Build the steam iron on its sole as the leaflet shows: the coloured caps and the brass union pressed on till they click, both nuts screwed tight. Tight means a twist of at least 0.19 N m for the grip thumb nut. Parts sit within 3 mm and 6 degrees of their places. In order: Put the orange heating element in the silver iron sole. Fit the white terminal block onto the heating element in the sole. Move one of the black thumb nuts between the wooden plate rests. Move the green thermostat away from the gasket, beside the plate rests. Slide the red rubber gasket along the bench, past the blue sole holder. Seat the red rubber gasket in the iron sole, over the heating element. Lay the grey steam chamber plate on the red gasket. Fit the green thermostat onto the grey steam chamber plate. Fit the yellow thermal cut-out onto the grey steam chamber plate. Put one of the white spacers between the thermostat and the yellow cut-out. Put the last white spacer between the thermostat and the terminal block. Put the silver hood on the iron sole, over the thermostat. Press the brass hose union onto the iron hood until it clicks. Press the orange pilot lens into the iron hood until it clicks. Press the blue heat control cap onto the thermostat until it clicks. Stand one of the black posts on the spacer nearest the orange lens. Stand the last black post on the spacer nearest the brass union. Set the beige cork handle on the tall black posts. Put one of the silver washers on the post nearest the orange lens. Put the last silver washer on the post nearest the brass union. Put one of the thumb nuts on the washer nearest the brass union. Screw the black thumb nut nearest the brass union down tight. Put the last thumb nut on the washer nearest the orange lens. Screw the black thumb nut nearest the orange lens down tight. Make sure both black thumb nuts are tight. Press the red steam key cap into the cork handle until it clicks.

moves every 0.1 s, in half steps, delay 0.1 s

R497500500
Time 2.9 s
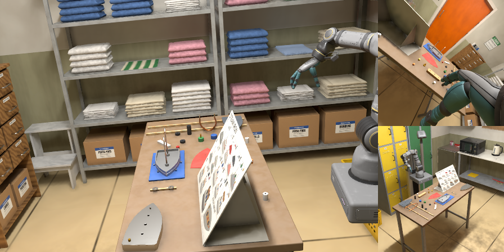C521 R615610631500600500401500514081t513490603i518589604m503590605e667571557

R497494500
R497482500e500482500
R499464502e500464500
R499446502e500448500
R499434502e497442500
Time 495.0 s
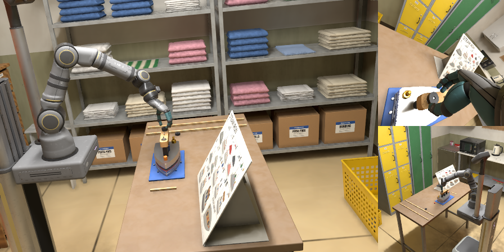C521 R465637626499600500577501437035t513515604i520563605m505563605e379554619

R501498498500422497500
hold
hold
hold
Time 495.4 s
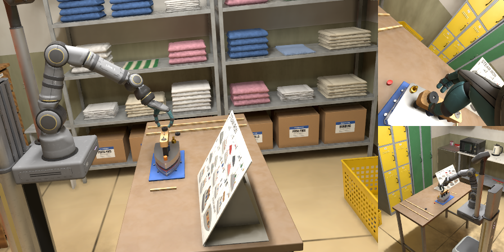C521 R464637626500600500597500474035t513515604i520563605m505563605e372551615

hold
R500508497
R500516497
R500520500
R501518498
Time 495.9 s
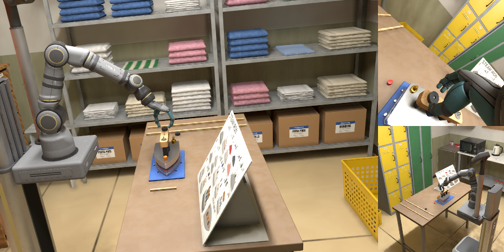C521 R465637626500600500597500476035t513515604i520563605m505563605e373551615

R501512498
hold
hold
Rt500502500i500498500m500497500
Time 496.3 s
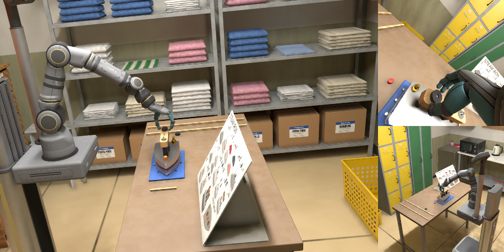C521 R465640626500600500597500475035t513515604i520563605m505563605e374551615

Rt500504500i500496500m500495500
Rt500504500
Rt500504500i500496500m500495500
Rt500504500i500496500m500495500
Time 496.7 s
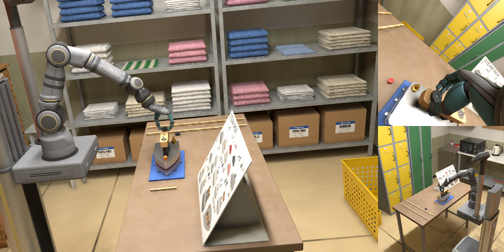C521 R465640626500600500597500475028t513518604i520560605m505558605e374551615

Rt500504500i500496500m500495500
Rt500504500i500496500m500498500
Rt500499500i500496500m501500500
Rt500501500i500501500m500499499
Rt501511498i499497499m500494498
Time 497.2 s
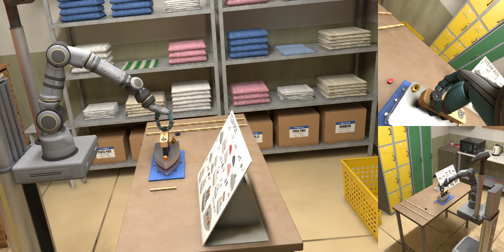C521 R465640626500600500597500475022t513521605i520555605m505555606e374551615

Rt502521494i499492498m499489496
Ri499491497
R500500500500506500500t501520493i499491497m500489496
R500500500502546501500t501520493i499491497
R501500498500582500500t501521493m500488495
R501500498500580500500t502521493
